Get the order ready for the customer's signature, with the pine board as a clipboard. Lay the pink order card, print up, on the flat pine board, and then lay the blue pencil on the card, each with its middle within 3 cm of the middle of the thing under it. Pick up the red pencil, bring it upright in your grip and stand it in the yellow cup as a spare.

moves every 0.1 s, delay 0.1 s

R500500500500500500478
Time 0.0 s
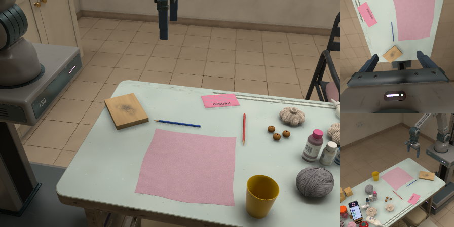C539 R496588439499600500481500402110e413501448

R505506504500499500500
R512517510500498500500
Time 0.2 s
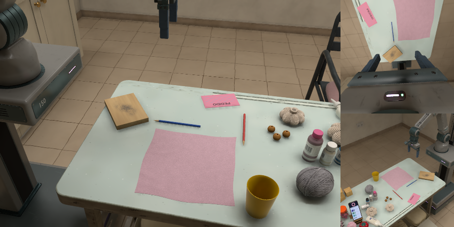C539 R496588439499600500481500402088e413501449

R520529518500496499500
R526538524500495499500
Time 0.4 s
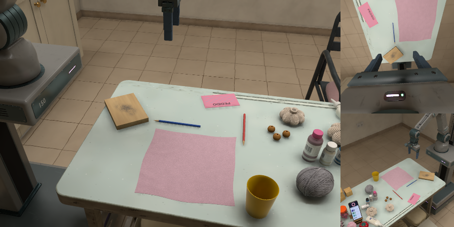C539 R500594443499600500483500401088e418503449

R530542527500494499500
R531544528500494499500
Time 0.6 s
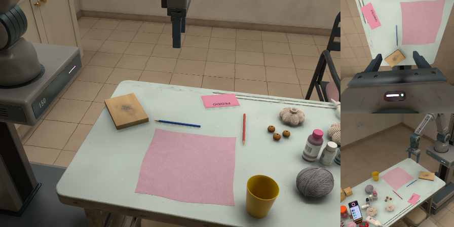C539 R506602448500600500488500401088e426507450

R531544528500494498500
R531543528500494498500
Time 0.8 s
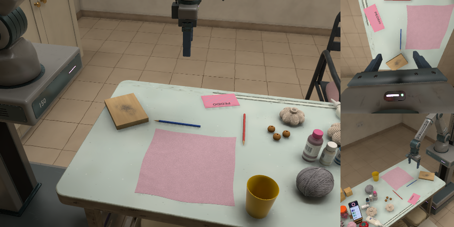C539 R512611454500600500492500400088e433512451

R531543527500494498500
R531544527500494498500
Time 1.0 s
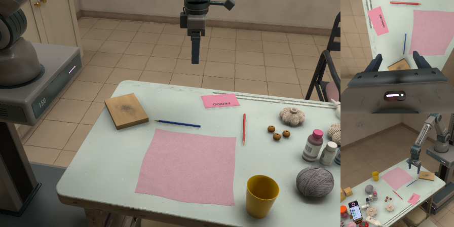C539 R517618458501600500495500400088e437515452

R531544527501494498500
R531543528501494499500
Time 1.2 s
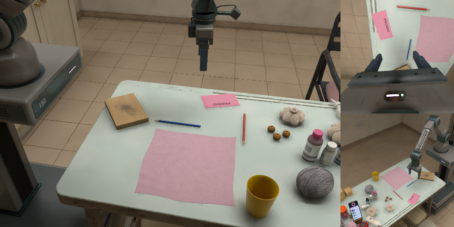C539 R523627464502600500499500400088e444521454

R531544528500494499500
R531544528500494498500
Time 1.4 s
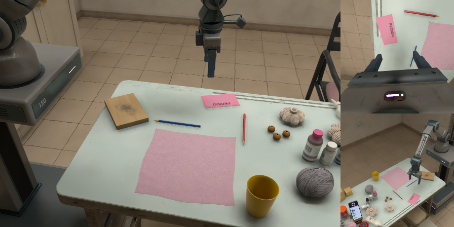C539 R529636470502600501504500400088e452529456

R529545526500494498500
R526547522500494498500
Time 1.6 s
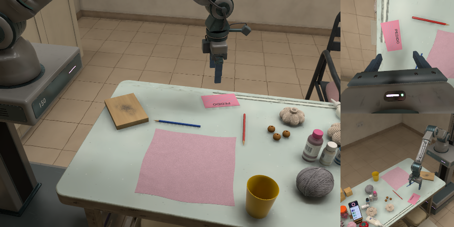C539 R535645475503600500508500400088e458537460

R518543516500495498500
R510536509500497499500
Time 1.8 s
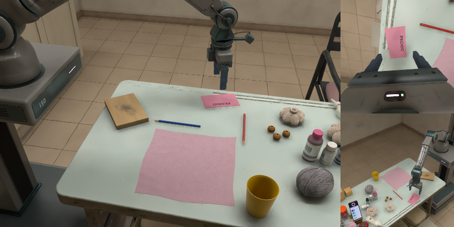C539 R540655480504600500512500401088e463547462

R504522503500498499500
R501511500
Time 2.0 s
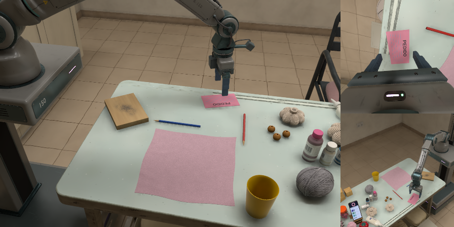C539 R541661481504600500514500401088e466553464

hold
hold
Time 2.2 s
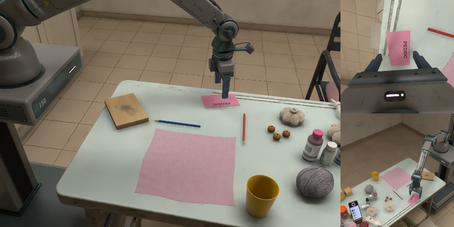C539 R542663481505600500515500401088e467555464

hold
R500501500
R500509498
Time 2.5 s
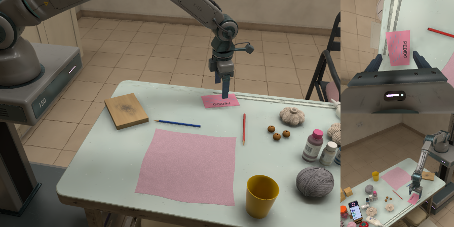C539 R542663481505600500514500401088e467555464

R500518496500501500500
R500523495
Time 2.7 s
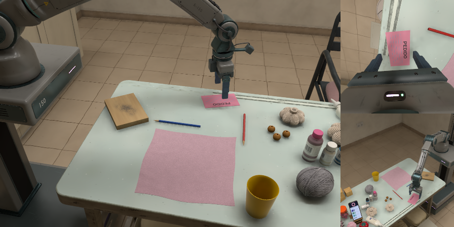C539 R542664481505600501514500401088e467556464

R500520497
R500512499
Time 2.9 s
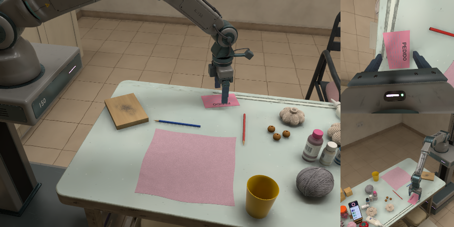C539 R542669480505600500514500401088e468559464

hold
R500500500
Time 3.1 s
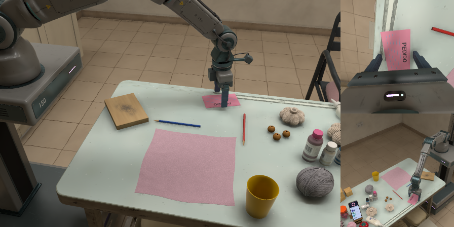C539 R542672480505600500514500401088e469561464

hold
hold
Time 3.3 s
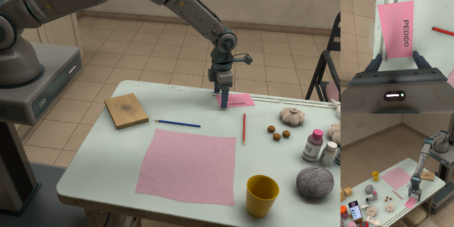C539 R542672480505600500514500401088e469561464

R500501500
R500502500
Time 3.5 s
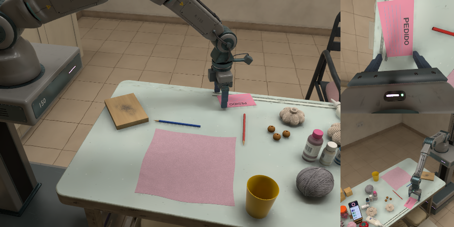C539 R542672480505600500514500401088e469561464

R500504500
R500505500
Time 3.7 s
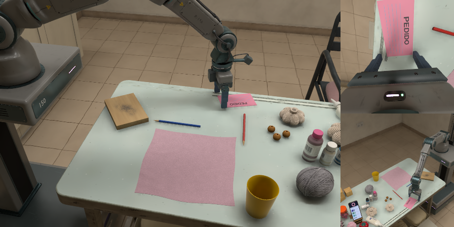C539 R542672480505600500514500401088e469561464

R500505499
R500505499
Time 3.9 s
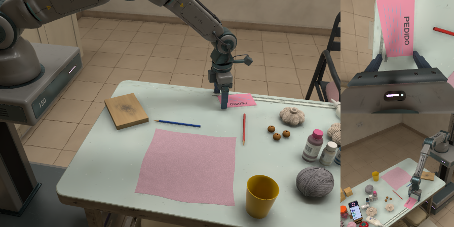C539 R542673480505600500514500401088e469562464

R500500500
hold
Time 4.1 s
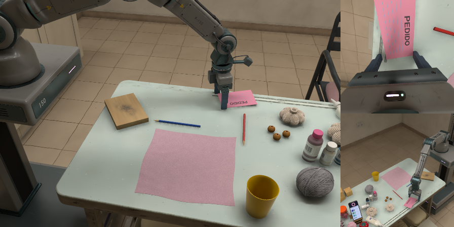C539 R542673480505600500514500401088e470562464

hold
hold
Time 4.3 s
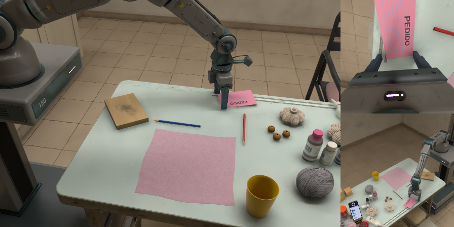C539 R542673480505600500514499401088e469562464

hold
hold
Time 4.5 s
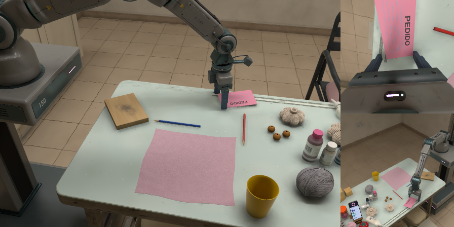C539 R542673480505600500514500401088e469562464

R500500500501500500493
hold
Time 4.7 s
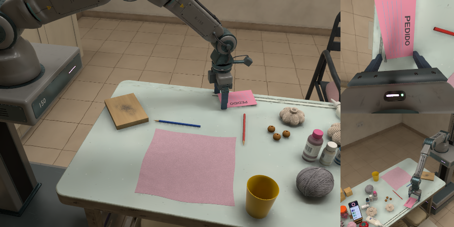C539 R542673480505600500514500401088e469562464

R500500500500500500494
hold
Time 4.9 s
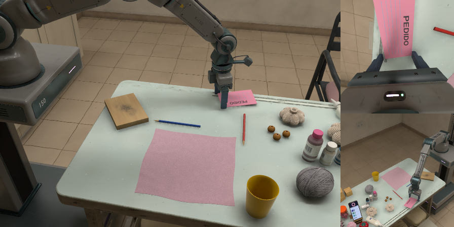C539 R542673480505600501514500401081e470562464

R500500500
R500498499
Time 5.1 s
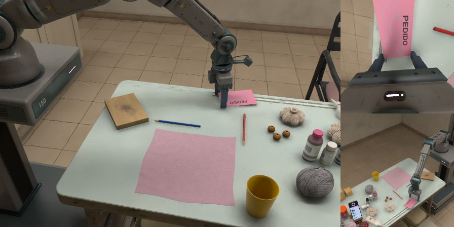C539 R542673480505600500514500401075e469562464

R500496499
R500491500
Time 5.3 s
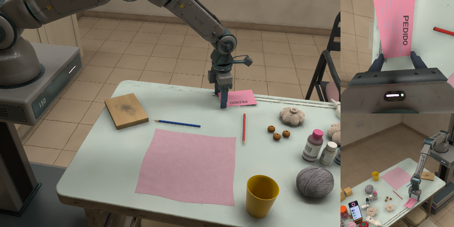C539 R542673480505600500514500401075e469562464

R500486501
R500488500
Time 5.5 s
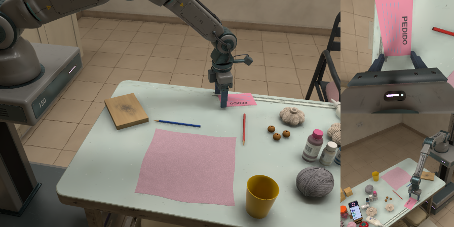C539 R542672479505600501514500401075e469561464

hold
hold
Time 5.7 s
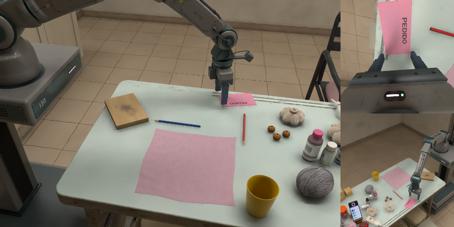C539 R542669480505600501514500401075e469559464

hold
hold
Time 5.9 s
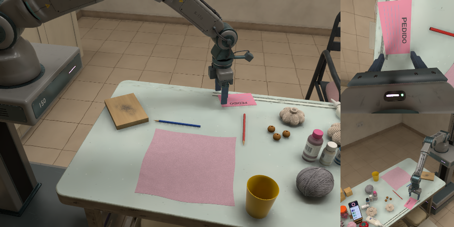C539 R542669479505600501514500401075e469559464

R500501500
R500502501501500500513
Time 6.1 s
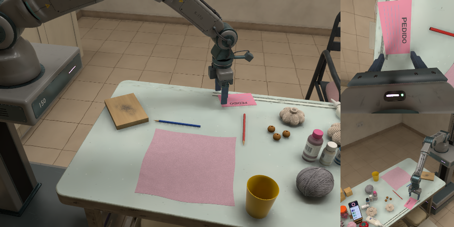C539 R542669479505600501514500401075e469559464

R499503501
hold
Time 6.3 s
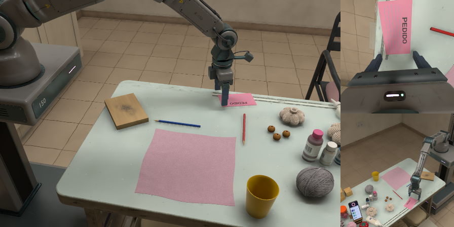C539 R542669480505600501514501401088e469559464

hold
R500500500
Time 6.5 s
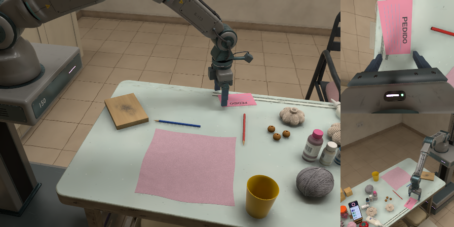C539 R542670480505600501514501401088e469559463

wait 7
R509498500500501499500
R518496501
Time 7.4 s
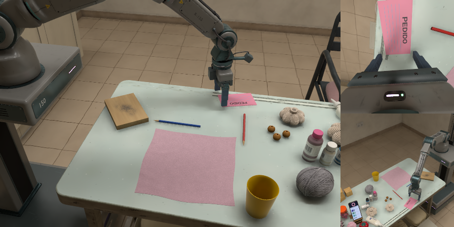C539 R542670480505600501513501401088e469560463

R529497502499502500500
R533499502
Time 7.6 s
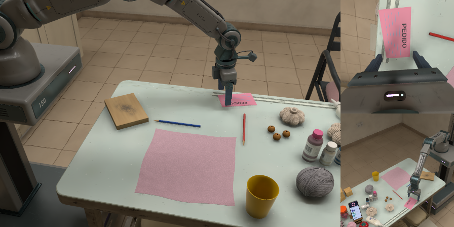C539 R546669480506600501513501401088e469562464

R529502502500502500500
R520504501
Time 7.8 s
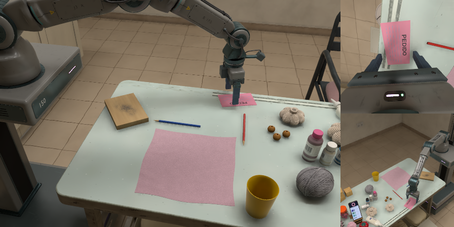C539 R553669481505600500511500401088e471570465

R511503500
hold
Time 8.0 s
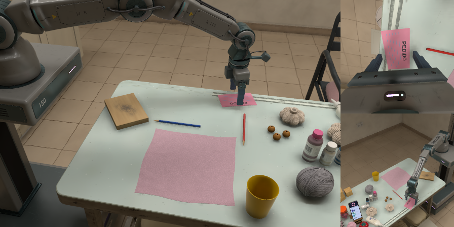C539 R556670481505600501510500401088e473577466

hold
hold
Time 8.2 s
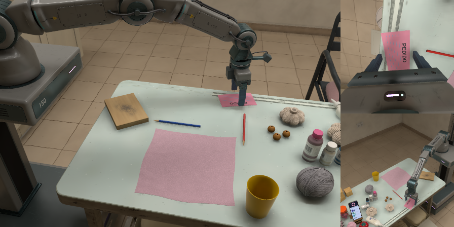C539 R557670481505600501510500401088e473580466

R501500500499500500500
R502502500
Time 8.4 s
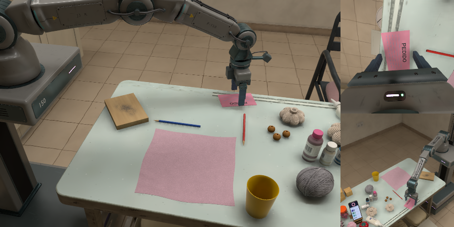C539 R557670481506600501510500401088e473579466

R502503501499500500500
R501504500499500500500
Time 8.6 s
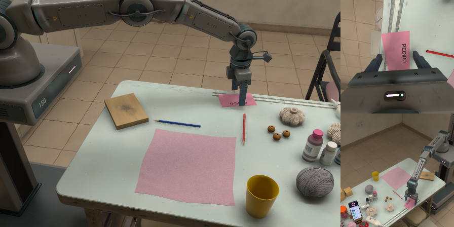C539 R558670481505600500510499401088e473581466

R501504500
R501505500
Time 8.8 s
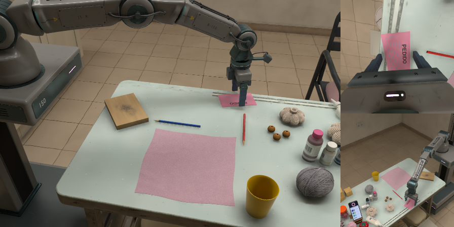C539 R558671481505600499510499401088e473582467

R501506500
R500505500
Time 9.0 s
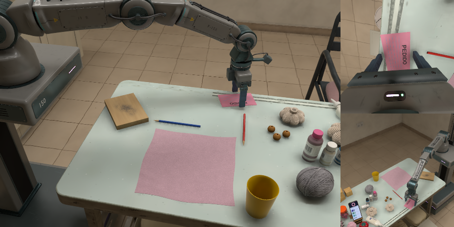C539 R558672481505600499510499401088e473583467

R500505500
R500504500
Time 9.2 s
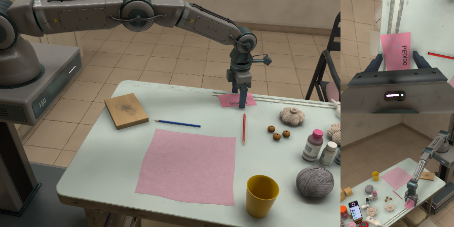C539 R558673481505600499510499401088e473585467

R500500500
hold
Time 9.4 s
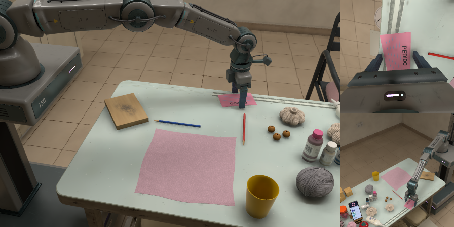C539 R558673481506600499511499401087e473585467

hold
hold
hold
